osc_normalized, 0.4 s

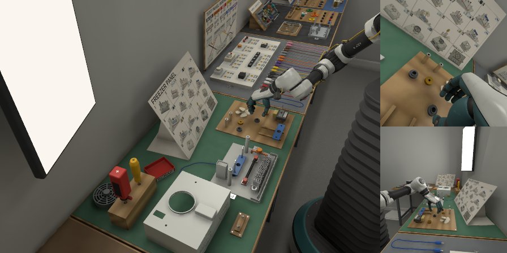R 330 -458 54, 0 0 -100, 49 -87 0, 37, tips 15 21 124, 21 73 125, 4 73 125, -12 74 122, -28 75 109. Base. Camera 1183 322 927, -41 -65 -64, -83 55 -3

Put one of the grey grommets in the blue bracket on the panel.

[0.003, 0.013, -0.194, 0.014, -0.003, 0.000, 0.23, 0.000, 0.000, 0.000, 0.000, 0.000, 0.000, 0.000, 0.000, 0.000, 0.000, 0.000, 0.000, 0.000, 0.000, 0.000, 0.000, 0.000, 0.000]
